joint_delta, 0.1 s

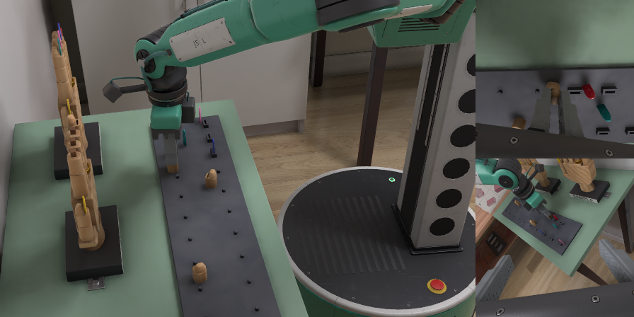R joints 89 44 -74 134 -104 50 -125, 457 8 261, 31 77 -55, 75 -56 -36, 110. L joints -55 131 34 109 104 -58 -141, 544 340 35, 0 0 -100, -10 -99 0, 11. Torso joints 547. Base. Camera 515 1314 787, -7 -78 -62, -100 9 0

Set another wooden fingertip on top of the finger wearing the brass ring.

R500500500500500500500500 L525494505504516477495489
